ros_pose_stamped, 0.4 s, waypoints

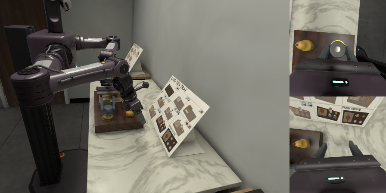R 432 -361 153, 42 8 -91, 18 -98 0, 73. L 297 -190 121, 0 -47 -88, -100 1 0, 52. Base. Camera 238 -1038 596, 27 86 -43, 96 -27 7
right_pose: {position: {x: 0.4325, y: -0.3609, z: 0.1532}, orientation: {x: -0.972, y: -0.089, z: -0.217, w: 0.019}}
right_gripper: {position: 0.0730}
left_pose: {position: {x: 0.2966, y: -0.1896, z: 0.1212}, orientation: {x: 0.683, y: -0.689, z: 0.172, w: 0.171}}
left_gripper: {position: 0.0516}
base: {forward: 0.0000, left: 0.0000, turn_left: 0.000}

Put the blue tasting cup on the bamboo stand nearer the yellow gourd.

right_pose: {position: {x: 0.4324, y: -0.3601, z: 0.1535}, orientation: {x: -0.972, y: -0.090, z: -0.216, w: 0.019}}
left_pose: {position: {x: 0.2947, y: -0.1942, z: 0.1040}, orientation: {x: 0.683, y: -0.688, z: 0.173, w: 0.171}}
left_gripper: {position: 0.0417}
base: {forward: 0.0001, left: 0.0001, turn_left: 0.000}
